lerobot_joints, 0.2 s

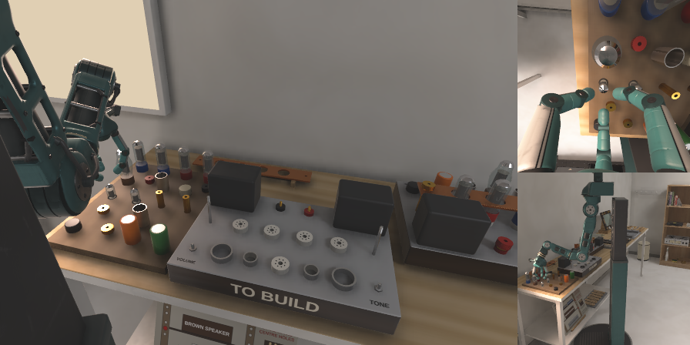R joints 4 5 108 26 -81 142, 459 18 99, 1 0 -100, -80 -61 0, 33, tips 0 -25 153, 21 12 153, -21 12 153. Torso joints 762. Base. Camera -251 -203 497, 83 -19 -52, -21 -98 2
{"j1.pos": 4.3, "j2.pos": 5.4, "j3.pos": 107.5, "j4.pos": 25.5, "j5.pos": -81.4, "j6.pos": 141.7, "grip.pos": 22, "thumb_x.pos": 0.0, "thumb_y.pos": -24.6, "thumb_z.pos": 152.6, "index_x.pos": 21.5, "index_y.pos": 12.4, "index_z.pos": 152.5, "middle_x.pos": -21.5, "middle_y.pos": 12.4, "middle_z.pos": 152.5, "t1.pos": 761.5, "forward.pos": 0.0, "left.pos": 0.0, "turn_left.pos": 0.0}

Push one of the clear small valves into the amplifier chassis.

{"j1.pos": 4.2, "j2.pos": 5.2, "j3.pos": 106.4, "j4.pos": 25.6, "j5.pos": -80.1, "j6.pos": 141.2, "grip.pos": 22, "thumb_x.pos": 0.0, "thumb_y.pos": -24.6, "thumb_z.pos": 152.6, "index_x.pos": 22.0, "index_y.pos": 12.2, "index_z.pos": 152.6, "middle_x.pos": -22.0, "middle_y.pos": 12.2, "middle_z.pos": 152.6, "t1.pos": 761.5, "forward.pos": 0.0, "left.pos": 0.0, "turn_left.pos": 0.0}
